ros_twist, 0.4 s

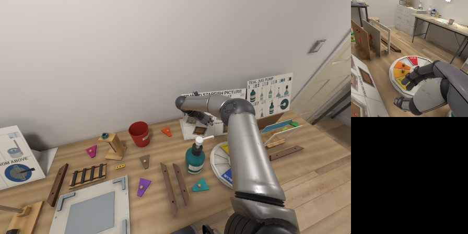R 534 -348 183, 26 -55 -79, -91 -41 -1, 21, tips 13 22 105, 20 56 105, 6 56 105, -8 34 55. Base. Camera 128 -30 699, 67 -21 -71, -30 -95 0

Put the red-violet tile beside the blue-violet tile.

twist: {linear: {x: 0.001, y: 0.001, z: 0.000}, angular: {x: 0.00, y: 0.00, z: 0.00}}
gripper: {position: 0.022}
thumb: {thumb_x: 0.000, thumb_y: 0.000, thumb_z: 0.000}
index: {index_x: 0.000, index_y: 0.000, index_z: 0.000}
middle: {middle_x: 0.000, middle_y: 0.000, middle_z: 0.000}
ring: {ring_x: 0.000, ring_y: 0.000, ring_z: 0.000}
cmd_vel: {linear: {x: 0.021, y: 0.249}, angular: {z: 0.005}}
